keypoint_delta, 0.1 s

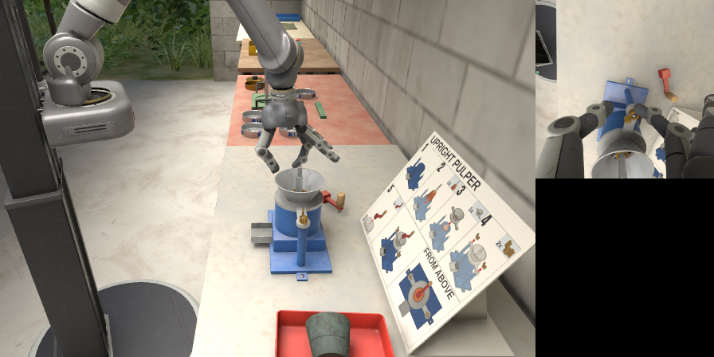R 50 464 922, 7 100 1, 98 -7 20, 33, tips 0 -31 176, 30 125 157, 0 25 177, -30 123 159. Camera 623, 0 48 88, 100 0 0

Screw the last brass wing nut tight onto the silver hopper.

R513500477495501500504500502t500501500i500500500m500505501r500502498
